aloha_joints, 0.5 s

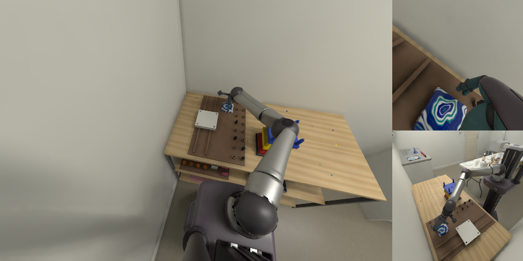R joints 22 90 75 56 72 -49 -133, 785 71 56, -1 -1 -100, 100 -1 -1, 96, tips 15 -10 124, 24 102 125, 7 103 125, -10 40 66, -22 39 59. Torso joints 727. Base. Camera 13 169 800, 54 11 -84, 21 -98 0
[0.383, 1.570, 1.302, 0.985, 1.254, -0.854, -2.323, 1.00, 0.015, -0.010, 0.124, 0.024, 0.102, 0.125, 0.007, 0.103, 0.125, -0.010, 0.040, 0.066, -0.022, 0.039, 0.059, 0.727, 0.000, 0.000, 0.000]

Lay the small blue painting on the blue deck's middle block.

[0.370, 1.584, 1.293, 0.968, 1.243, -0.837, -2.314, 1.00, 0.015, -0.009, 0.124, 0.024, 0.103, 0.125, 0.007, 0.103, 0.125, -0.010, 0.040, 0.065, -0.022, 0.039, 0.059, 0.727, 0.000, 0.000, 0.000]
